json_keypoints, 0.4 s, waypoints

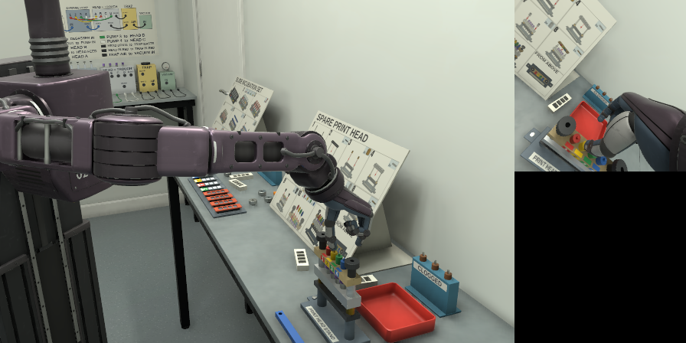R 585 102 157, -2 -2 -100, 69 72 -3, 22, tips 13 16 105, 12 64 105, 5 36 62, -8 33 55, -18 33 50. Base. Camera 808 -657 559, -44 84 -33, 89 45 -3
{"arm": {"points": [586.7, 104.4, 276.9, 570.3, 86.6, 157.5, 599.1, 116.7, 156.3], "thumb": [13.3, 15.6, 105.0], "index": [12.4, 63.5, 105.4], "middle": [5.1, 36.2, 62.1], "ring": [-8.0, 33.4, 55.5], "little": [-18.3, 33.0, 49.6]}, "base": [0.0, 0.0, 0.000]}

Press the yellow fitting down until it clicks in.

{"arm": {"points": [598.9, 91.4, 279.4, 582.5, 73.9, 159.9, 612.2, 105.0, 159.0], "thumb": [13.0, 14.5, 104.8], "index": [12.2, 63.2, 105.4], "middle": [4.9, 36.4, 61.9], "ring": [-8.1, 33.4, 55.6], "little": [-18.0, 33.1, 49.1]}, "base": [0.0, -0.2, 0.000]}
